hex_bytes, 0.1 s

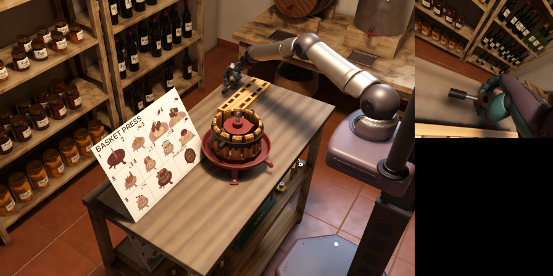R 120 1094 1686, 0 100 0, -64 0 77, 28, tips 15 28 124, 24 70 125, 6 72 125, -10 43 56, -22 41 51. Base. Camera 1119, 0 65 76, 100 0 0

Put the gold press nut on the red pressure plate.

80A7F76D47F68057D5DDC80481D7ED7FD7E97F18077EE7FA800800800800800800800800800
